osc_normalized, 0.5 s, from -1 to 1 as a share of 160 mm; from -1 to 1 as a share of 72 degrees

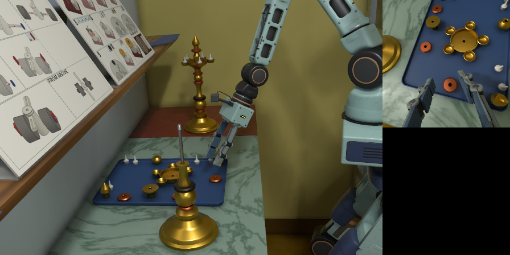R 470 93 93, 40 32 -86, 64 -77 0, 53. Base. Camera 111 1185 630, 34 -87 -36, -94 -34 -7

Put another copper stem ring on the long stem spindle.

[-0.001, -0.006, -0.353, 0.000, 0.000, 0.000, 0.23, 0.000, 0.000, 0.000]
